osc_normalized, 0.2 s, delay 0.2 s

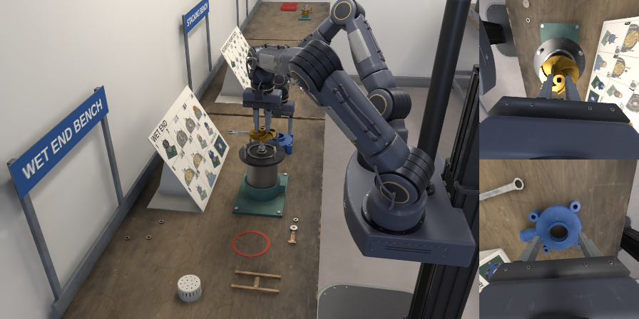R 423 -407 80, 0 0 -100, -99 10 0, 76. L 441 -84 256, 0 0 -100, 100 -7 0, 23. Base. Camera 269 1134 888, 17 -84 -52, -98 -18 -3

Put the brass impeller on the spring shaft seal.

[0.000, 0.000, 0.000, 0.000, 0.000, 0.000, -0.38, 0.005, 0.001, -0.026, 0.000, 0.000, 0.000, 0.72, 0.000, 0.000, 0.000]
